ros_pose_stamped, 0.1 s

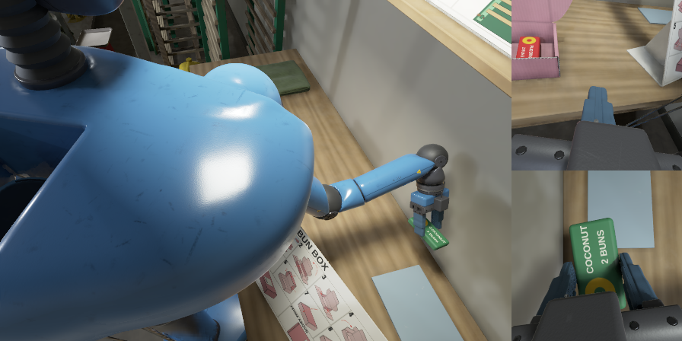R 218 -741 198, -51 -26 -82, -54 84 7, 56. L 273 24 163, 13 -90 -41, -99 -14 0, 0. Base. Camera -220 -303 970, 58 12 -81, 18 -98 -1
right_pose: {position: {x: 0.2176, y: -0.7414, z: 0.1980}, orientation: {x: 0.279, y: -0.913, z: 0.051, w: 0.293}}
right_gripper: {position: 0.0560}
left_pose: {position: {x: 0.2729, y: 0.0237, z: 0.1628}, orientation: {x: 0.633, y: -0.550, z: 0.413, w: 0.356}}
left_gripper: {position: 0.0000}
base: {forward: 0.0000, left: 0.0000, turn_left: 0.000}

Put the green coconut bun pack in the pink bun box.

right_pose: {position: {x: 0.2762, y: -0.7189, z: 0.2233}, orientation: {x: 0.317, y: -0.897, z: 0.092, w: 0.293}}
right_gripper: {position: 0.0461}
left_pose: {position: {x: 0.2727, y: 0.0242, z: 0.1629}, orientation: {x: 0.633, y: -0.550, z: 0.413, w: 0.356}}
left_gripper: {position: 0.0004}
base: {forward: 0.0000, left: -0.0001, turn_left: 0.000}
